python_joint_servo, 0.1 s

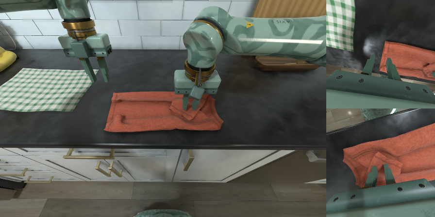R joints 115 29 -94 110 -113 107 -133, 457 -87 205, 0 0 -100, 0 100 0, 20. L joints 131 36 -110 89 -99 114 11, 522 204 267, -14 0 -99, 0 -100 0, 33. Torso joints 229. Base. Head 0 50. Camera 192 0 508, 64 0 -77, 0 -100 0
right.servo_j([2.014, 0.501, -1.638, 1.923, -1.980, 1.872, -2.325])
right.gripper.move(0.020)
left.servo_j([2.284, 0.632, -1.918, 1.559, -1.729, 1.991, 0.199])
left.gripper.move(0.033)
torso.move(0.229)
base.move(0.000, 0.000, 0.000)
head.move(0.000, 0.873)

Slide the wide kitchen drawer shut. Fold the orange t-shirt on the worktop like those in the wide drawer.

right.servo_j([2.013, 0.517, -1.632, 1.969, -1.979, 1.874, -2.296])
